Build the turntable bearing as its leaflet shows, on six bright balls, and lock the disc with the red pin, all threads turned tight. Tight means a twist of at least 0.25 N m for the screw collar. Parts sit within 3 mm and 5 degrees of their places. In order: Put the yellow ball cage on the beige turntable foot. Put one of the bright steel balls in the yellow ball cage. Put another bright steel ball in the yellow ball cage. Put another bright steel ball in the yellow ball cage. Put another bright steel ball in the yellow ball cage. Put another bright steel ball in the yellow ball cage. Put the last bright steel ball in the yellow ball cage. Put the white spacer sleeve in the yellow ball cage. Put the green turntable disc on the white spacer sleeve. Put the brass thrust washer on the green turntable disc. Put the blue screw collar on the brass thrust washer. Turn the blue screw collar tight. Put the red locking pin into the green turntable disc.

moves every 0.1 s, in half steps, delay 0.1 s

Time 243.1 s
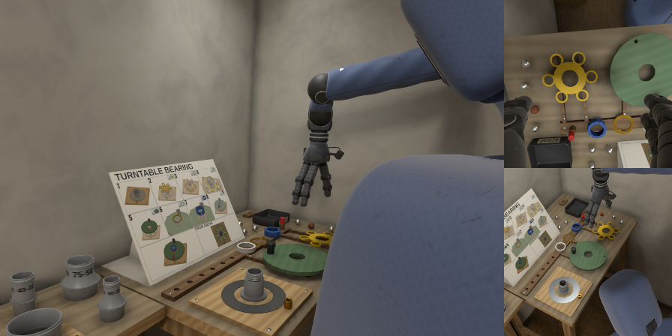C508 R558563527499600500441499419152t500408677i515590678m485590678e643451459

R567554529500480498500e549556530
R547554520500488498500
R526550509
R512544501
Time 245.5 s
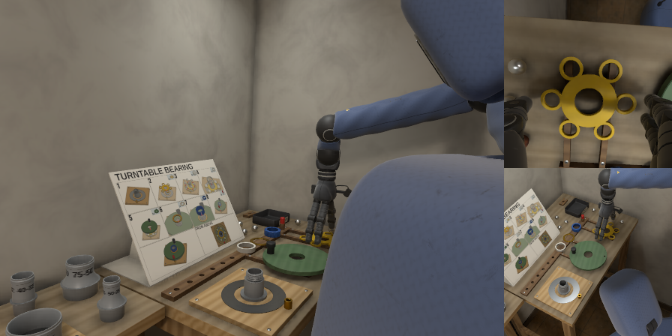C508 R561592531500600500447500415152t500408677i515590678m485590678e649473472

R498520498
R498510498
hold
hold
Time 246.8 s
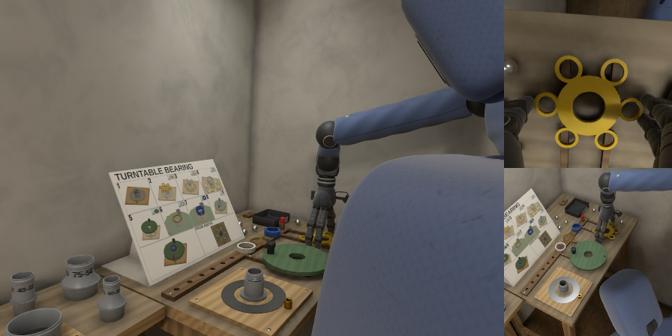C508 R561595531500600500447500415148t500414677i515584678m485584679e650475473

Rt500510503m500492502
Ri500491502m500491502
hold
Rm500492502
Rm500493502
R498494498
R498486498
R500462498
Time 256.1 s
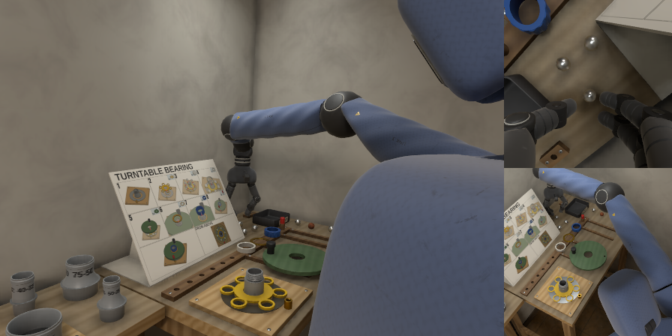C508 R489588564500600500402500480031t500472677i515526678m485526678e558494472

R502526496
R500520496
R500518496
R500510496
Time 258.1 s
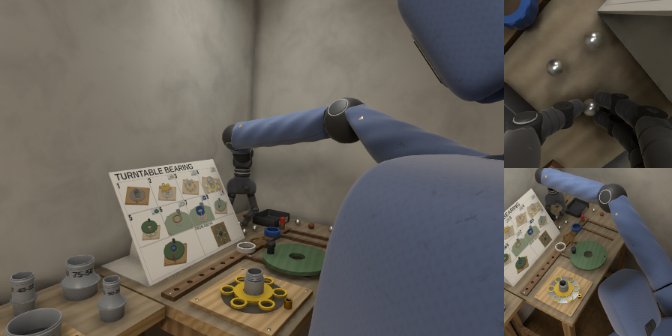C508 R489596564500600500402500480014t500482676i515518678m485518678e560496474

hold
R500494496
R500488496
R500462496
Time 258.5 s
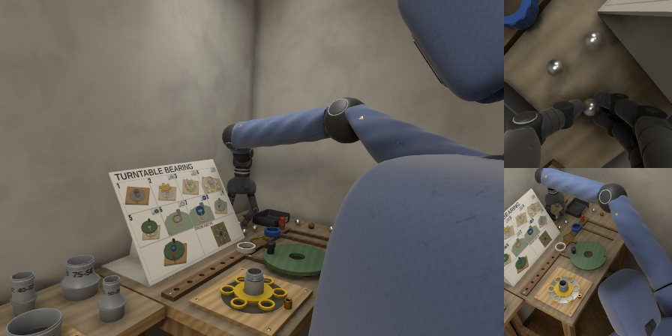C508 R489595564500600500402500480013t500482676i515518678m485518678e560496474

R500436496
R502416492
R503412484
R510420459
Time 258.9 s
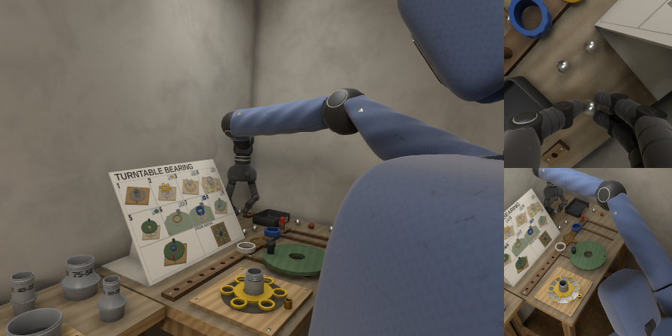C508 R489579563500600500402500480013t500482676i515518678m485518678e558488470

R515436431e556428491
R524462407498502498500e586432500
R525482393e596446503
R525494385498502500500e598460507
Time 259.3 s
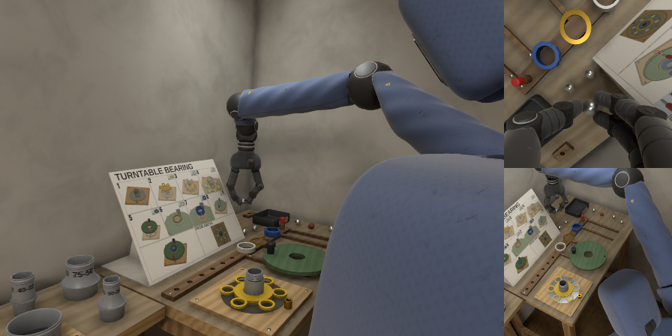C508 R494570544500600501402500481013t500482676i515518678m485518678e578471469

R522498381e590470506
R520498377498502500500e578478504
R516498375e566484503
R512498375496502500500e552488502
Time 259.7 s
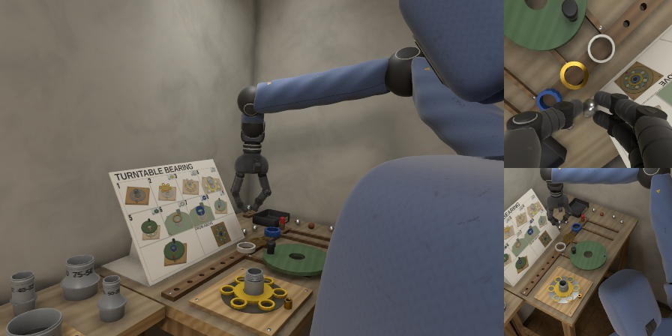C508 R499569518500600502402500482013t500482676i515518678m485518678e598463469

R508498375e542492500
R502500376e528490497
R496500374496502498500e513468479
R492498374e503468478
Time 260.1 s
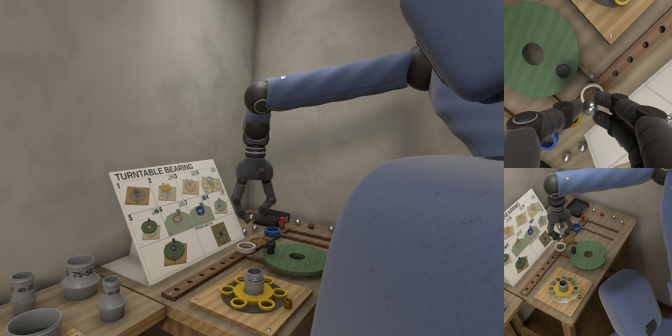C508 R500569491500600501401500484013t500482676i515518678m485518678e605458466

R488498372498502500500e499484488
R486500377e496496496
R484500379496502500500e488498497
R485510389e480504501
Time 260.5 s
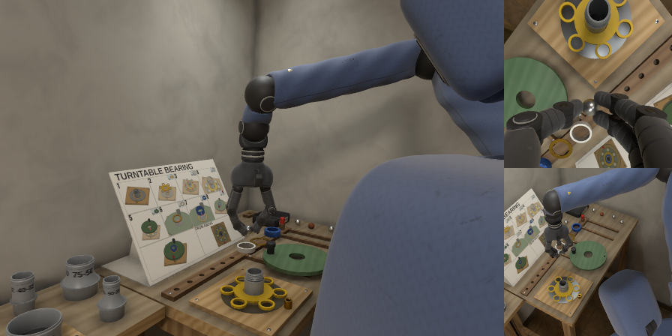C508 R497569464500600501401500485013t500482676i515518678m485518678e604454463

R488524406e476512507
R489538432498502500500
R492546458
R497548476
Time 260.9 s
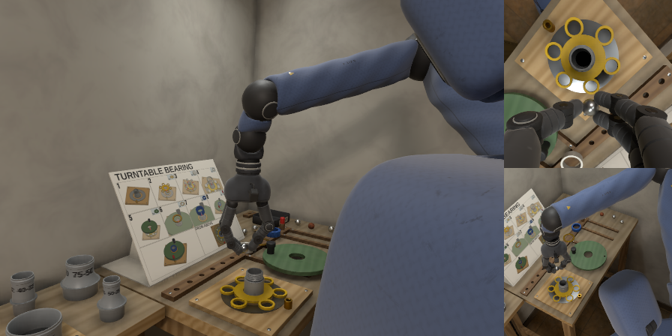C508 R495577449500600501401500486013t500482676i515518678m485518678e599457465

R497544488
R500528494
R498508496
hold
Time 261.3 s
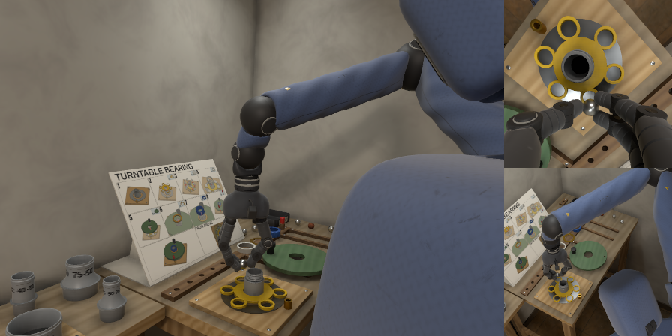C508 R495584448500600500401500486013t500482676i515518678m485518678e597461468

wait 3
R500498498
hold
R500498500
R498498500
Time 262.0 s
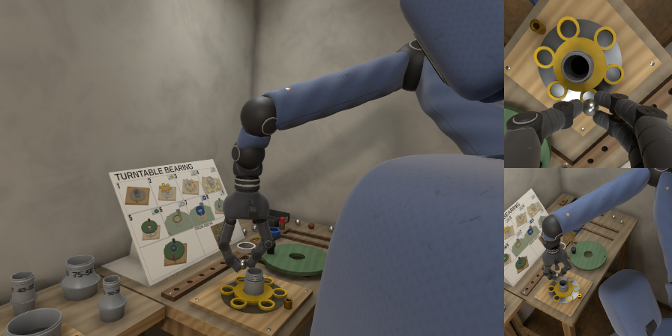C508 R495584448500600500401500486013t500482676i515518678m485518678e598461468

hold
hold
R500516496e494508504
R502532496e490520510
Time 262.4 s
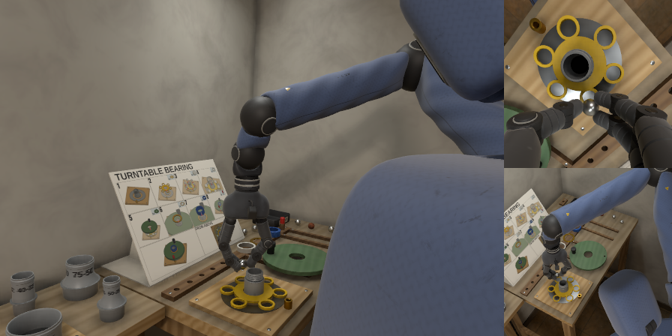C508 R495585448500600500401500486013t500482676i515518678m485518678e597462468

R500532498e493520512
R498520500500500500500t500507498i500494498m500494498
R500508496t500502499i500498499m500498499
R500502496t500499500i500501500m500501500
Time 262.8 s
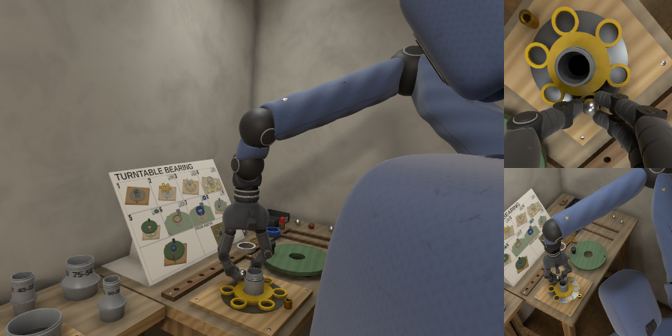C508 R496591448500600500401500486014t500481677i515518678m485518678e596464470

Rt500498500i500502500m500502500
Rt500497500i500504500m500504500
hold
Rm500501500
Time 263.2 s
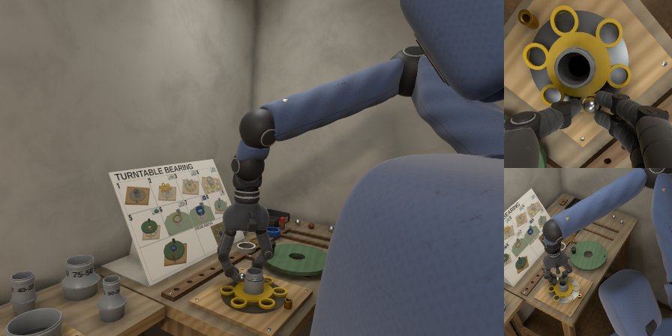C508 R496591448500600500401500486021t500478677i515521678m485522678e596464470

Ri500502500
Rt500499500
hold
hold
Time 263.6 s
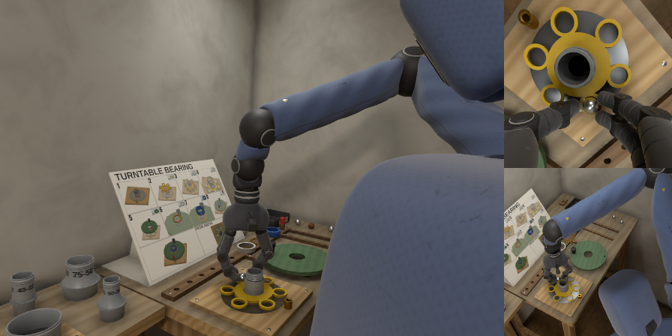C508 R496591448500600500401500486022t500477677i515522678m485522678e596464470

R508468508t500495500i500504500m500504500
R523444523
R550456552m500504500e568482495
R574480579500498500500e586496504
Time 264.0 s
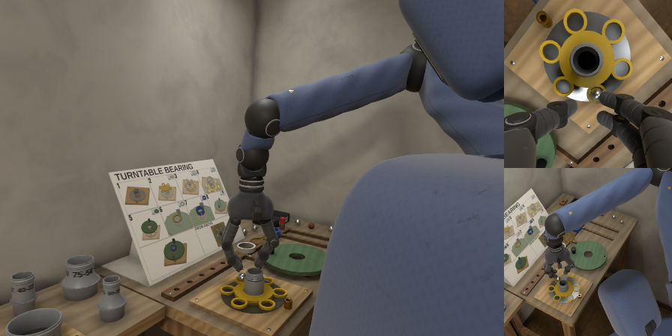C508 R501583454500600500401500486030t500473677i515526678m485525678e605461468

R584494592e594506508
R586498592500498498500e588510506
R587498594e584510504
R586496592e582510500
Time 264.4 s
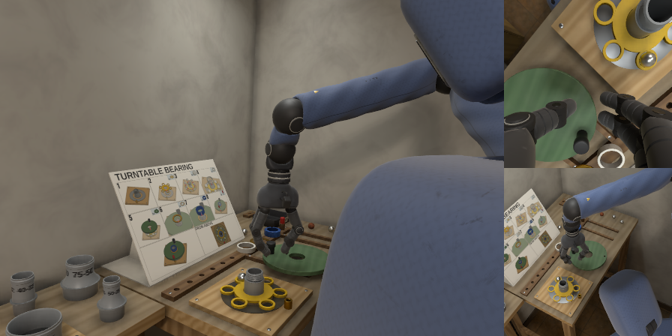C508 R523583478500600499401500484031t500472677i515526678m485526678e626462470

R586496590502498500500e576512498
R586498592e572512497
R584498592e562512497
R587498594502498498500e556514495
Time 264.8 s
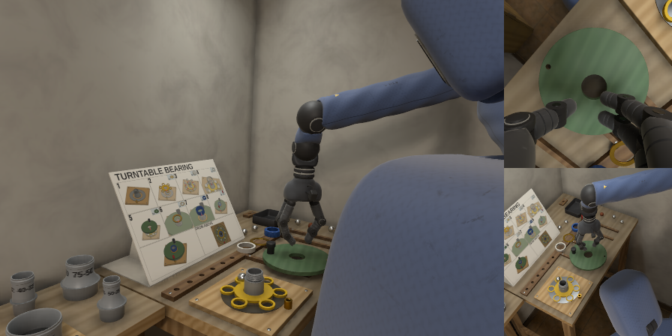C508 R543583499499600499401499483031t500472677i515526678m485526678e643465469

R586498592e552514496
R586496592e546512496
R587496594e540512496
R586498592502498498500e532514498
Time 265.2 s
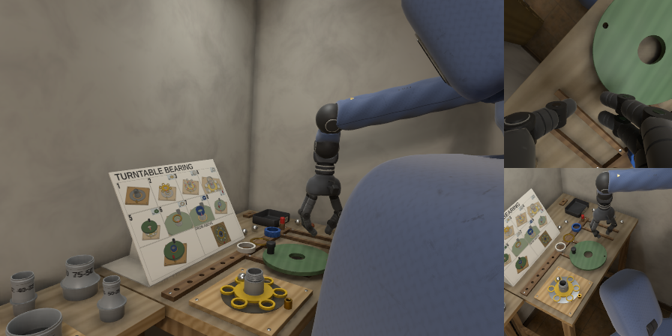C508 R560582518499600499402499482031t500472677i515526678m485526678e654467467

R586498592e526514499
R587496594e520514501
R584496592e514514503
R576498583502498498500e506514506
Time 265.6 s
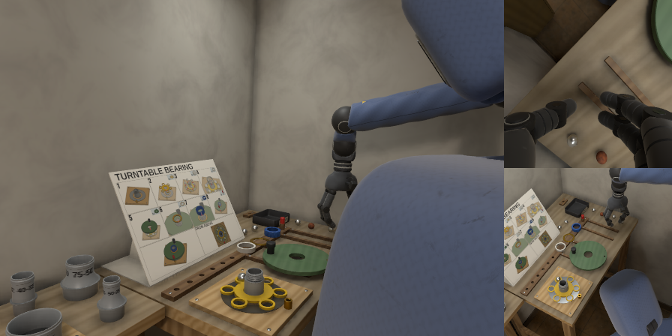C508 R582583541499600499402499481031t500472677i515526678m485526678e659470467

R557508561e500516510
R532516537e499518512
R513512515e498514508
Re498508504
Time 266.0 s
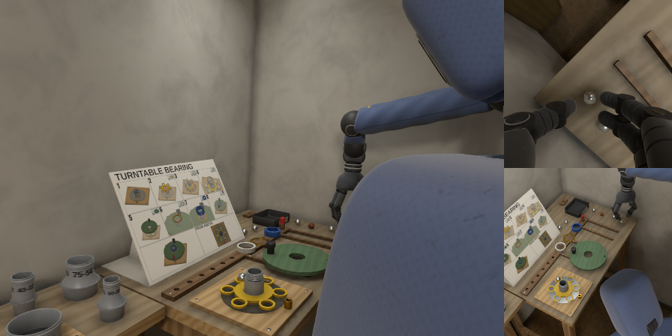C508 R588586549500600499402500481031t500472677i515526678m485526678e660472468

hold
R498496496502500500500
R498498498
hold
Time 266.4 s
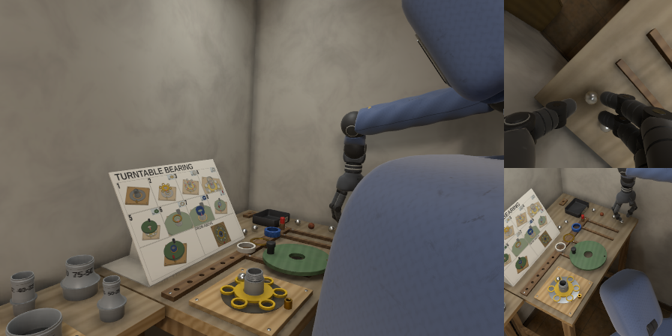C508 R588586549500600500402500481031t500472677i515526678m485526678e660472468

hold
hold
R496494496
hold
hold
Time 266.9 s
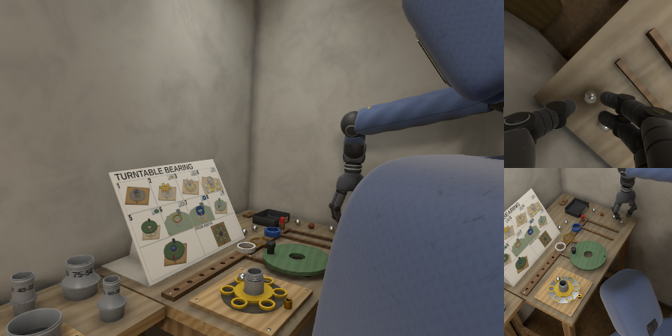C508 R588585549500600500402500481031t500472677i515526678m485526678e660472468

R498496498
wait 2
R498516496
R496534496
R496536498
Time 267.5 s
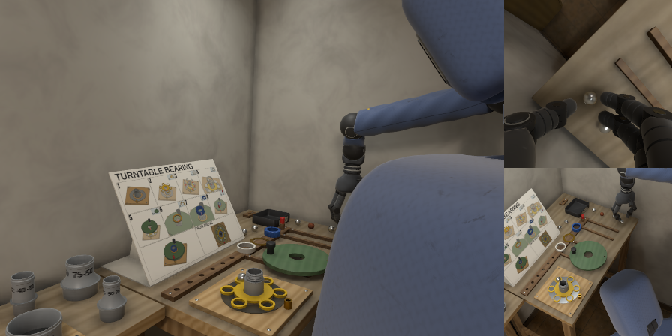C508 R587589549500600500402500481031t500472677i515526678m485526678e660474469

R498526498e505530514
R500518496e511532514
R502516496e509532514
R500508498e504522510
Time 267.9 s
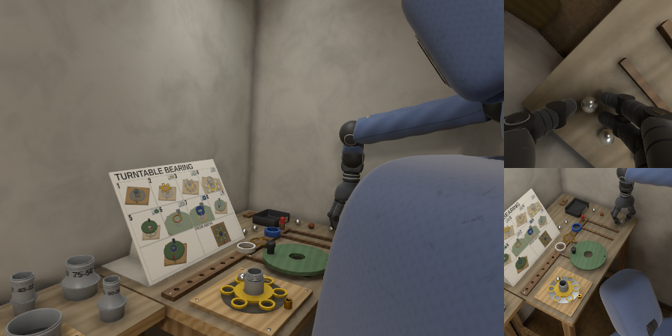C508 R587595548500600500402500481031t500472677i515526678m485526678e662480472

hold
hold
R498498496t500505500i500496500m500496500
Ri500495500m500495500
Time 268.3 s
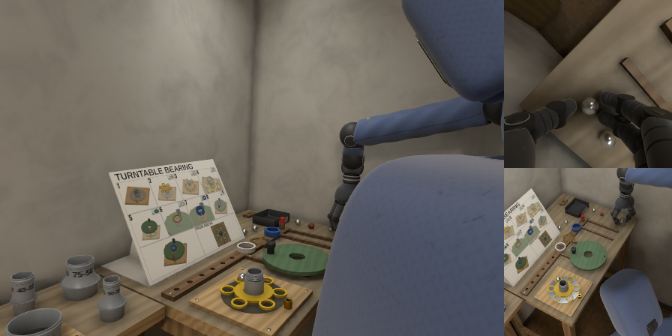C508 R587595549500600500402500481028t500474677i515525678m485524678e662481472

Rt500505500m500495500
Rt500505500i500495500m500495500
Rt500505500i500495500m500495500
Rt500505500i500495500m500495500
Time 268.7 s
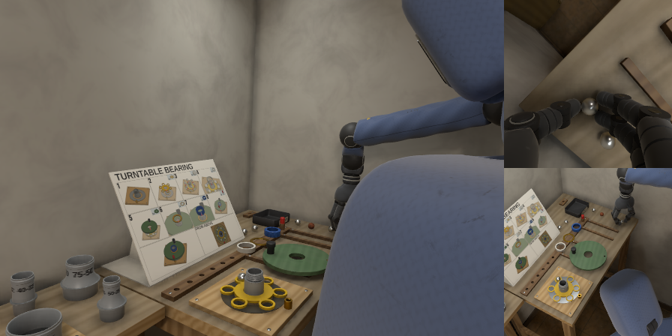C508 R587595549500600500402500481017t500480677i515519678m485519678e662481472

Rt500501500i500499500m500495500
Rt500503499i500498499m500498499
Rt500507497i500496498m500496498
Rt500510496i500493498m500495498
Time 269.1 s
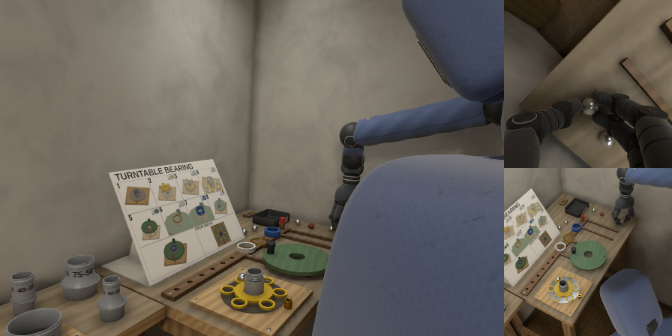C508 R587595549500600500402500481015t500480677i515519678m485518678e662481472

Rt500508497i500495498m500496498
Ri500494498m500495498
hold
hold
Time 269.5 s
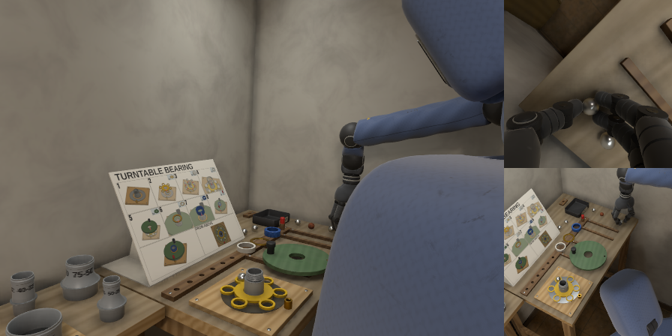C508 R587596549500600500402500481014t500481676i515519678m485517678e662481472

R500494498t500508497
R500486498m500494498
R498462498
R494438492500498500500i500493498
R479430469500488500500
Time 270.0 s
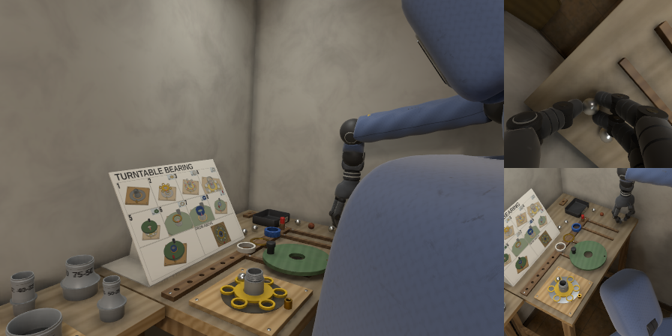C508 R587588548500600500402500480014t500482676i515519678m485517678e662478470

R463440440500478500500t500509497m500493498e495462480
R448464416500466498500i500492498
R437484401500456498500t500510496i500492497
R435496397498454500500
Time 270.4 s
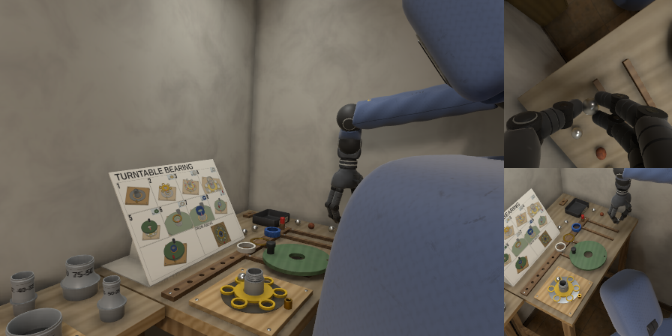C508 R576580531501600501410501457014t500482676i515518678m485517678e662470466

R435498395498456502500e492484492
R435498393498456502500e486480493
R433496391498456500500e480482497
R431498393498454500500e474484501
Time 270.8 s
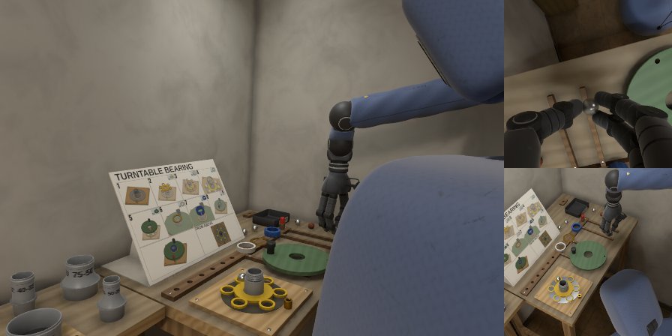C508 R561580505501600501433501426013t500482676i515518678m485517678e659464464

R433498397498456500500e470486501
R433498393498456500500e466484502
R433496393498454502500e460484500
R433496393498454502500e456484502
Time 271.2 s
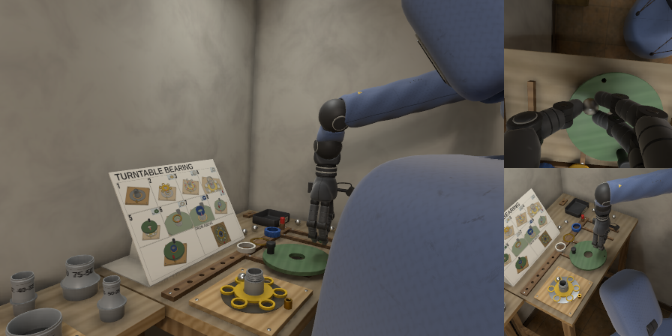C508 R548580485501600501458502409013t500482676i515518678m485517678e650459463

R433498393496456500500e448484502
R433498395496456500500e442484503
R431498395498456502500e440486501
R433498395498456502500e434484499
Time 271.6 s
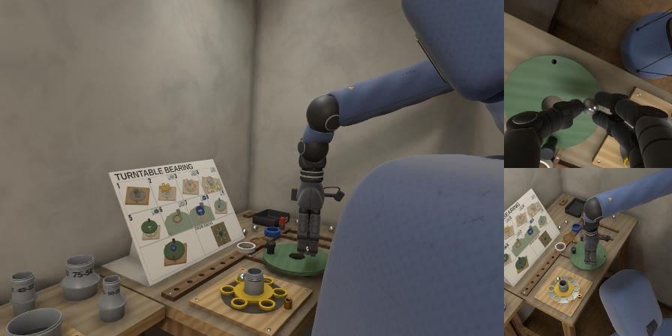C508 R534580462501600501490501401013t500482676i515518678m485517678e636454462

R433498393498456500500e428484497
R433498395498456500500e426486496
R437500403498460502500e430490495
R455510428498470502500e446498501
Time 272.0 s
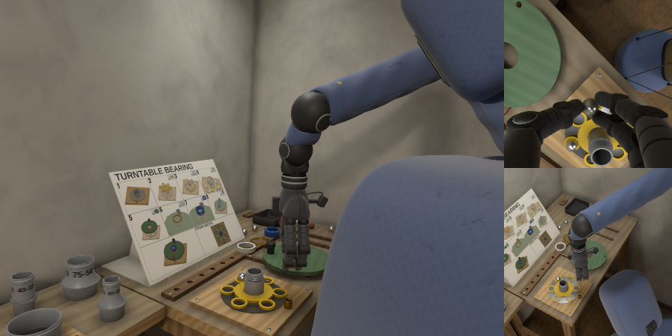C508 R520581440501600501523501403013t500482676i515518678m485517678e618449460

R474518459496482502500
R487514481
R496504494498498500500
R498498496500500500500
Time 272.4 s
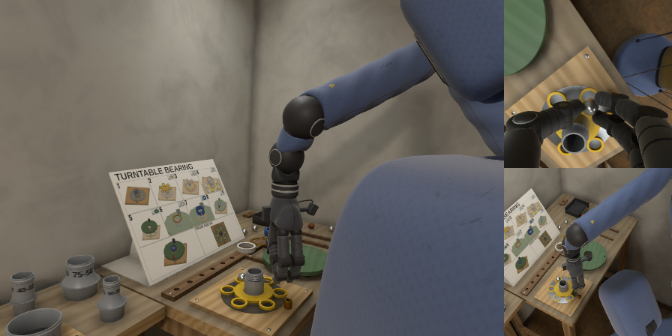C508 R517584435500600500531500405013t500482676i515518678m485517678e613450461

hold
hold
hold
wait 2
R500498498
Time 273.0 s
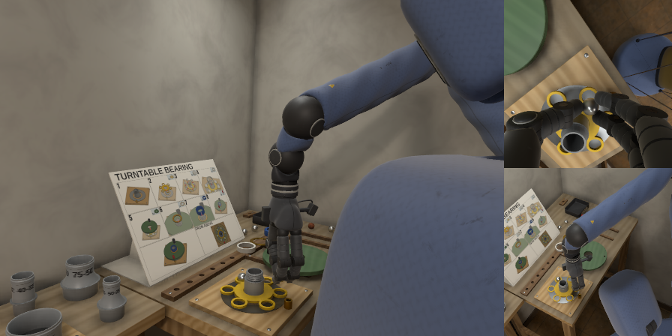C508 R517584435500600500531500405013t500482676i515518678m485517678e613450461

R500500498
hold
R500498498
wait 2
R498514498
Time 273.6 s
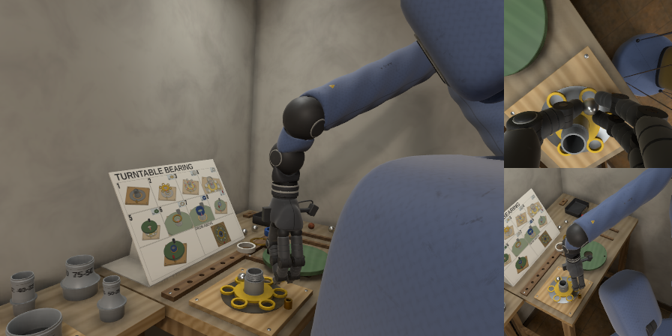C508 R517584435500600500531500405013t500482676i515518678m485517678e613450461

R496530500t500509497m500493497
R496530500
R498520498t500506498i500494498m500495498
R500508496t500502499i500498499m500498499
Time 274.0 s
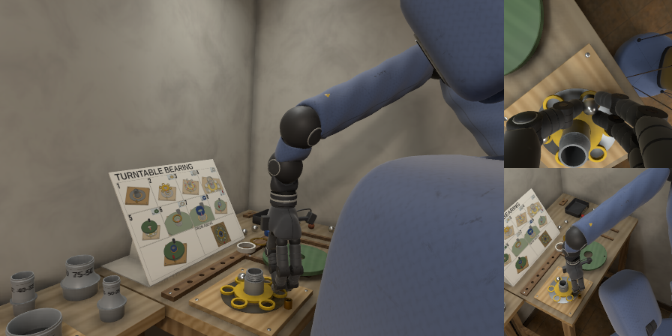C508 R516590435500600500531500405014t500482676i515518678m485517678e610454464

Rt500499500i500501500m500501500
R500498498t500498500i500502500m500503500
Rt500497500i500504500m500504500
Ri500503500
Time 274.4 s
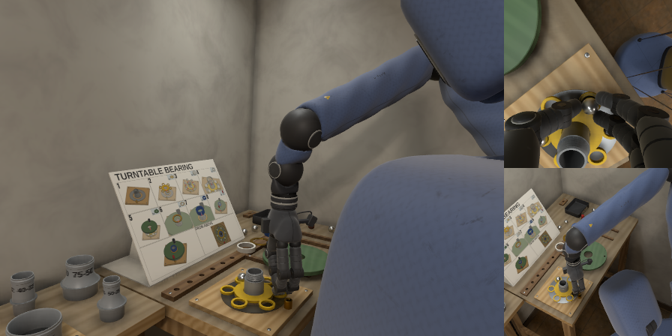C508 R517590435500600500531500405018t500479677i515520678m485520678e610455464

Ri500502500
Rt500499500
Rt500499500m500501500
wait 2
R502472508t500495500i500504500m500504500e520484489
R511448522
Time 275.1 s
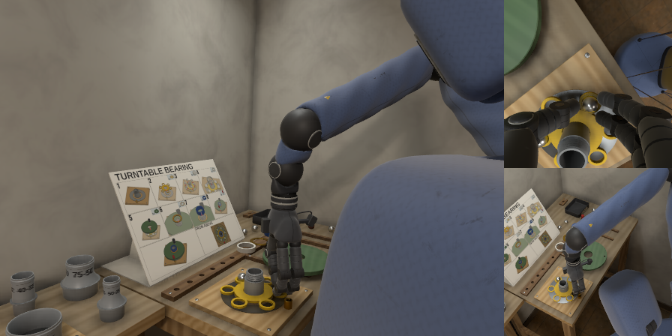C508 R517590435500600500531500405023t500477677i515522678m485522678e612453463

R527456555502498500500
R542480588502498498500t500499500
R549492604502498498500e564508503
R549496606502498498500e558508501
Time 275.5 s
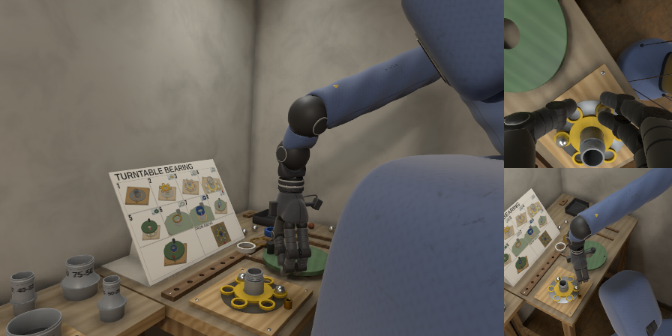C508 R524582450500600500532500405031t500472677i515526678m485526678e626452462

R551496606504498498500e552510502
R551498604504498498500e546512502
R551498606504498498500e542514504
R551498608504498498500e536514504
